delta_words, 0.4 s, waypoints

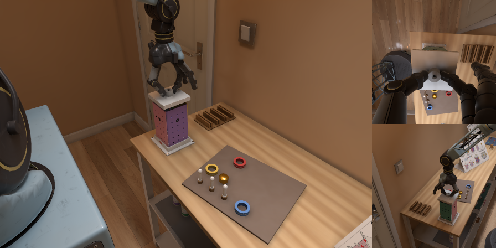R -75 410 810, 0 100 1, 82 -1 57, 23, tips 0 -24 175, 30 95 176, 0 23 177, -30 95 176. Base. Camera 1474, -2 57 82, 100 3 0

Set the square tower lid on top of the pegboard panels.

R down 10 away 1 tipaway 0 close 15t500519492i500501500m500471487r500500500
